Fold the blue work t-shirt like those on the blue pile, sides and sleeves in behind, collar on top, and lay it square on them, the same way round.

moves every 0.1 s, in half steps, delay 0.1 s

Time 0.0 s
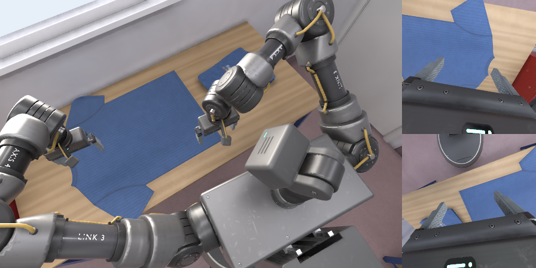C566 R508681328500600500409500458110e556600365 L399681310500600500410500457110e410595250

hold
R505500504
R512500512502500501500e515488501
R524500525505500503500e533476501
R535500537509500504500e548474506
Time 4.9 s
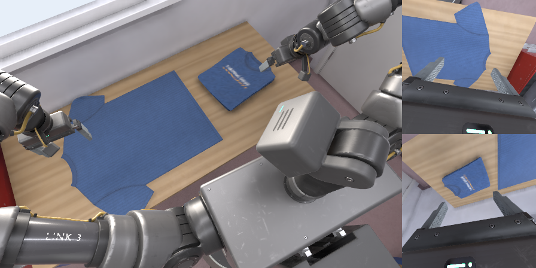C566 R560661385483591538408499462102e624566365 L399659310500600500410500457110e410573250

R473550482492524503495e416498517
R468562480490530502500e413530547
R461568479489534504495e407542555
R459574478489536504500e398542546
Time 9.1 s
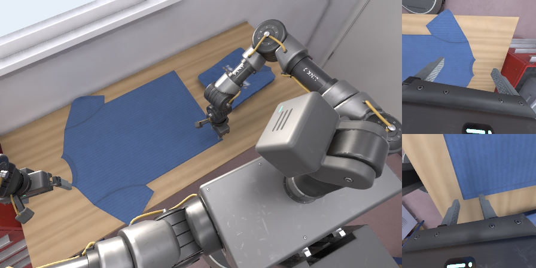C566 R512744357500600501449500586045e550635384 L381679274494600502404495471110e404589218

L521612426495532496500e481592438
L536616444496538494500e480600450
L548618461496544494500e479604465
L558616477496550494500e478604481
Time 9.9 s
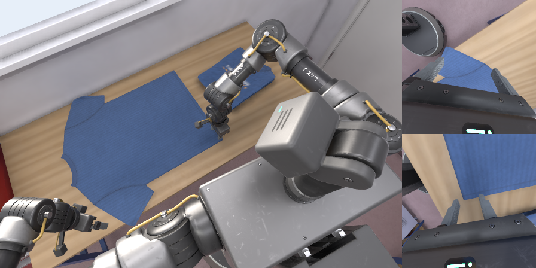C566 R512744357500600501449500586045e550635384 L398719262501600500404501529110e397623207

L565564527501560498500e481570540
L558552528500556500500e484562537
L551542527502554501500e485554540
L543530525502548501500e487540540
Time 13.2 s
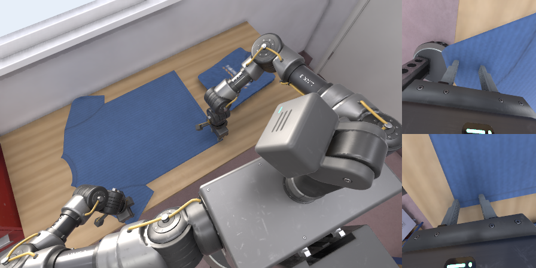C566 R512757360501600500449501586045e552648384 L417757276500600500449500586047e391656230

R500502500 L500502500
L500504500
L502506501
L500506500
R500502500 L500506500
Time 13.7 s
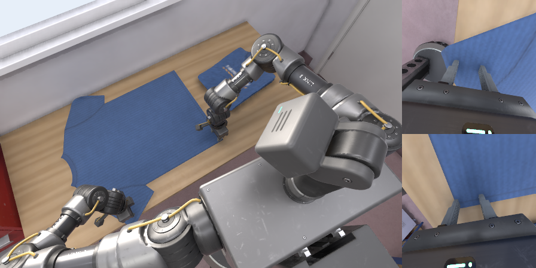C566 R512757360501600500449501586045e552648384 L417758276500600500449500586047e391656230

L500506500
L501506498500500500497
R500502500 L500506500500500500496
L500506500498500499508
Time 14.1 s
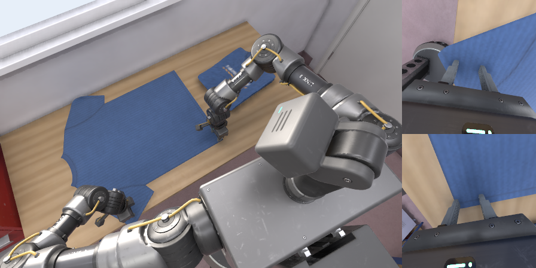C566 R512758360501600500449501586045e552648384 L417759276500600500449500586047e391656230

hold
R498502499 L500504500
hold
R500502500
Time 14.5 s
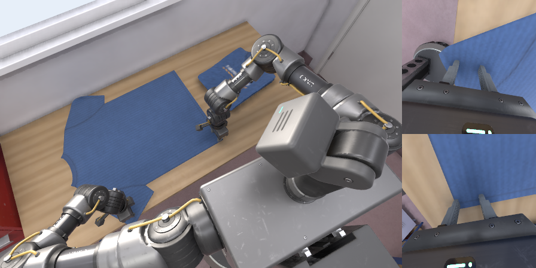C566 R512758360500600500449501586045e552649384 L417759276500600500449500586045e391657231

L500506500
hold
R500502500
hold
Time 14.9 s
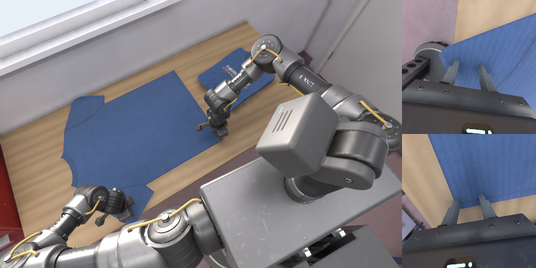C566 R512758360500600500449500586045e552649384 L417759276500600500449500586045e391657231

hold
hold
hold
R500502500
R500504500
hold
R500504500
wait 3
L500508500
R500506500
R500506500500500500495 L500506500500500500495
R500504500
hold
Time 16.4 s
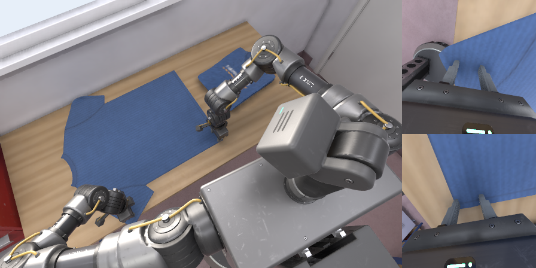C566 R512759360500600500449500586040e552649384 L417759276500600500449500586041e391657231

hold
R500504500498500499495 L501508498500500500495
hold
L501506498
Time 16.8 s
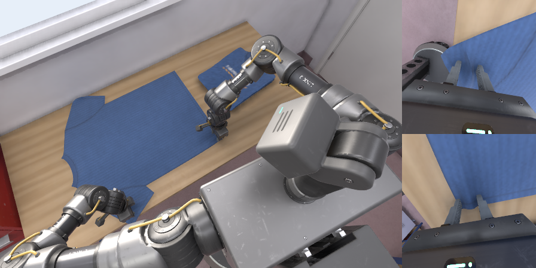C566 R512759360500600500449500586035e552649384 L417759276500600500449500586036e391657231

R500506500
R500506500500500500495 L500506500500498500495
R500504500
L500508500
hold
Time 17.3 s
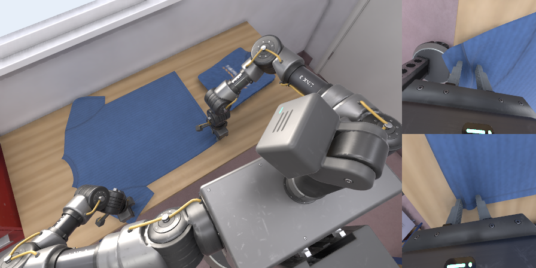C566 R512759360500600500449500586031e552649384 L417759276500600500448500586031e391657231

R500506500498500499496 L498506499500500500495
hold
hold
R500504500 L498508499
R500504500500500500495 L498508499498500499495
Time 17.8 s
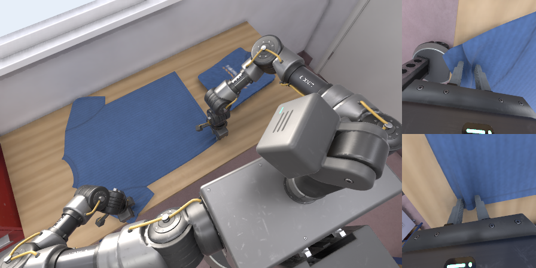C566 R512759360500600500449500586027e552649384 L417759276500600500448500586027e391657230

hold
R501506498
L500506500
R500506500498500499495 L500506500500500500495
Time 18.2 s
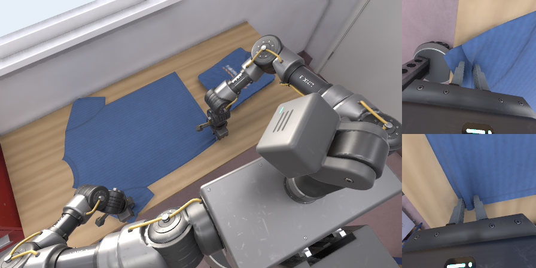C566 R512759360500600500449500586022e552649384 L417759276500600500449500586022e391657231

R500504500
L498508499
hold
R500506500500500500495 L498506499500500500495
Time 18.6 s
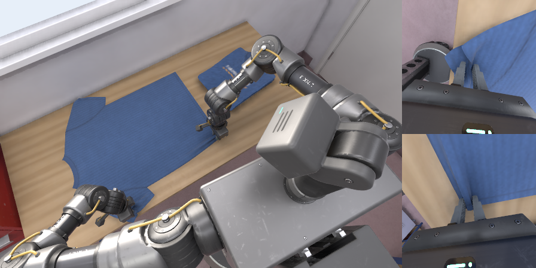C566 R512759360500600500449500586017e552649384 L417759276500600500449500586018e391657231

hold
hold
L499508497
R500504500498500499496 L499508497500500500496
hold
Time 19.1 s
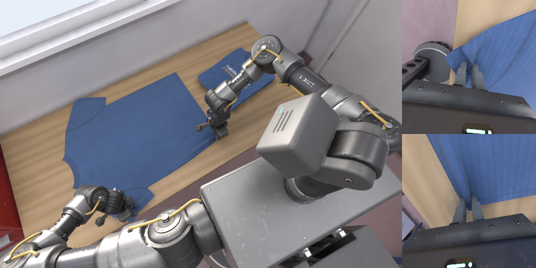C566 R512759360500600500449500586010e552649384 L417759276500600500449500586010e391657230

hold
R500506500 L498506499
R500506500500500500497 L498506499498500499497
L498508499
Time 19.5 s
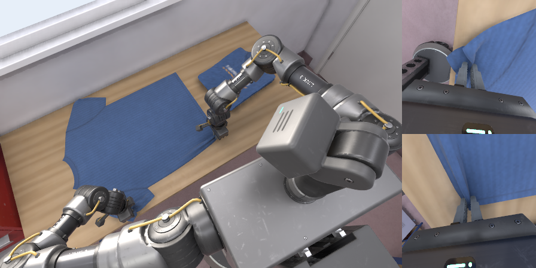C566 R512759360500600500449500586010e552649384 L417759276500600500449500586010e391657230

R500504500
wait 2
R500506500
L500506500
hold
L500508500
R500504500
hold
L498506499500500500500
hold
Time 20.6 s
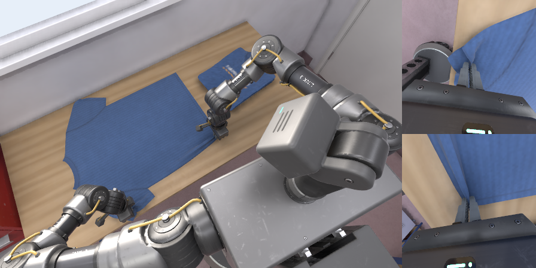C566 R512759360500600500449500586005e552649384 L417759276500600500449500586005e391657231

R500506500 L500508500
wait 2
R499504502
hold
R500506500
L498506499
hold
R500504500
L500508500
hold
R499506502
hold
L500506500
hold
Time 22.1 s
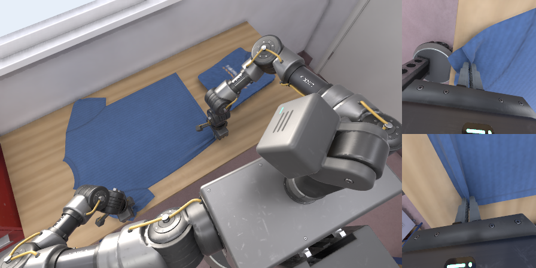C566 R512759360500600500449500586005e552649384 L417759276500600500449500586005e391657231

R500504500 L498508499
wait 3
R499506502 L500506500
hold
L500508500
hold
R500504500
hold
hold
R500506500 L498506499
hold
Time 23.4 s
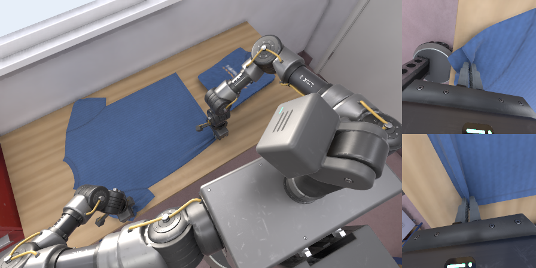C566 R512759360500600500449500586005e552649384 L417759276500600500449500586005e391657230

hold
R499504502 L500508500
hold
hold
R500506500
L500506500
hold
hold
R500504500 L500508500
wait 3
R499506502 L498506499
hold
hold
L500508500
R500504500
hold
hold
R500502500 L499506497
R501500498e508510502 L502502496
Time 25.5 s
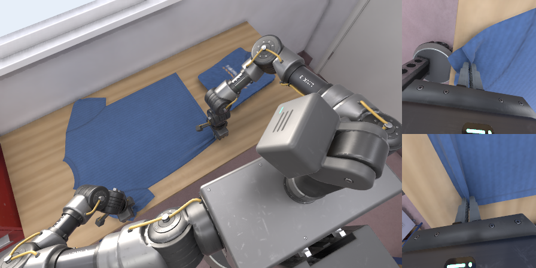C566 R512759360500600500449500586005e552649384 L417759276500600500449500586005e391657230

R502494496e512512503 L503496495
R503488495e513506506 L503490493
R507484490e510496507 L505484489
R508482488 L506480487
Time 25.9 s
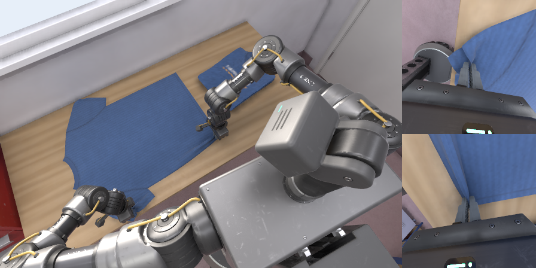C566 R512757359500600500449500586005e554650385 L418758275500600500449500586004e391655229

R508486484 L508482484
R509490482 L511488483
R511494481 L511492481
R511496481 L512494479
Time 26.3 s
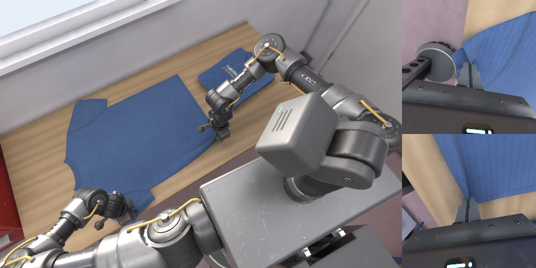C566 R514754356500600500449500586005e554649385 L419755272500600500449500586004e392653227

R514498480 L512494479
R513498477 L513496477
R513498477 L515496478
R513498477 L514496476
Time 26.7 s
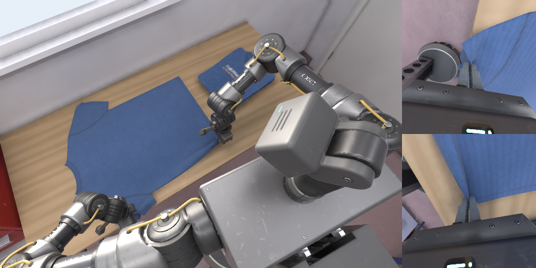C566 R516754352500600500449500586005e554650385 L422753268500600500449500586004e392652224

R516500477 L515496474
R517500475 L515498474
R518500473 L518498473
R516498472 L518498473
